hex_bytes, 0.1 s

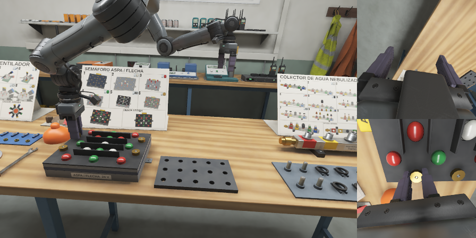R -355 329 626, 0 100 0, 12 0 -99, 25. L 255 128 1056, 0 100 0, 31 0 -95, 94. Base. Camera 399, 2 38 93, 100 -4 0

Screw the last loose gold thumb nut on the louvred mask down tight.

8008008008047FEAA5FFF800800800800800800000800800800
